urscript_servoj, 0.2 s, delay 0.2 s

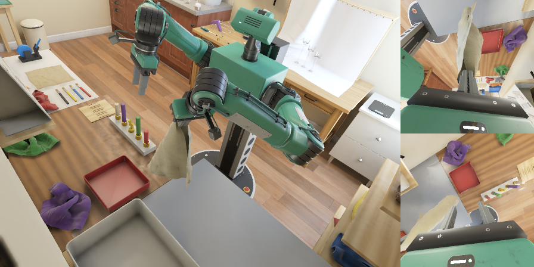R joints 126 10 -97 65 -68 101 -110, 646 -27 1269, 18 -5 -98, -28 -96 0, 53. L joints 107 34 -72 70 122 -106 119, 633 179 1253, -13 -47 -87, 94 -35 5, 2. Torso joints 581. Base. Camera 1036 570 1727, -58 -46 -67, -71 69 14
servoj([2.2035, 0.1830, -1.6994, 1.1310, -1.1803, 1.7629, -1.9128]) # right
rq_move(131) # right
servoj([1.8707, 0.5983, -1.2557, 1.2156, 2.1333, -1.8494, 2.0770]) # left
rq_move(251) # left
set_torso([0.581])
set_base([0.000, 0.000, 0.0000])

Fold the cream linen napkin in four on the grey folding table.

servoj([2.1746, 0.2366, -1.6972, 1.1198, -1.0870, 1.8019, -1.7390]) # right
servoj([1.9453, 0.5424, -1.3536, 1.1634, 2.1476, -1.9261, 1.8289]) # left
rq_move(255) # left
set_base([0.000, 0.000, 0.0001])
